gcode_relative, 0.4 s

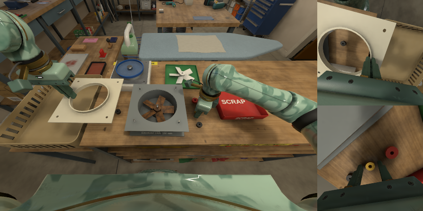R 410 -185 13, -1 0 -100, 91 -41 0, 43. L 404 324 143, 0 0 -100, 1 100 0, 3. Base. Camera 158 0 447, 55 0 -84, 0 -100 0

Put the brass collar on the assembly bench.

T1 G91 G1 X1.0 Y7.0 Z37.0 A0.0 B0.0 C0.0 S47.9
T2 G91 G1 X0.0 Y0.0 Z0.0 A0.0 B0.0 C0.0 S0.0
